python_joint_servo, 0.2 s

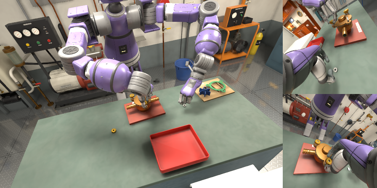R joints 110 13 -97 66 -56 89 76, 465 6 115, 0 -1 -100, -90 44 -1, 29, tips 15 25 124, 23 69 125, 6 69 126, -10 40 66. L joints 115 64 -120 102 110 -28 -41, 473 225 41, 0 0 -100, -50 87 0, 16, tips 17 -25 106, 17 -69 108, 6 -43 74, -10 -40 66. Torso joints 433. Base. Camera 952 -94 607, -74 14 -66, 28 95 -12
right.servo_j([1.917, 0.224, -1.694, 1.147, -0.978, 1.552, 1.325])
right.gripper.move(0.029)
right.move_thumb(0.015, 0.025, 0.124)
right.move_index(0.023, 0.069, 0.125)
right.move_middle(0.006, 0.069, 0.126)
right.move_ring(-0.010, 0.040, 0.066)
left.servo_j([2.014, 1.110, -2.094, 1.774, 1.922, -0.488, -0.709])
left.gripper.move(0.016)
left.move_thumb(0.017, -0.025, 0.106)
left.move_index(0.017, -0.069, 0.108)
left.move_middle(0.006, -0.043, 0.074)
left.move_ring(-0.010, -0.040, 0.066)
torso.move(0.433)
base.move(0.000, 0.000, 0.000)

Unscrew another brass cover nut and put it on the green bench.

right.servo_j([1.917, 0.417, -1.693, 1.407, -1.003, 1.204, 1.777])
left.gripper.move(0.015)
left.move_thumb(0.018, -0.025, 0.107)
left.move_index(0.018, -0.069, 0.107)
left.move_middle(0.006, -0.044, 0.074)
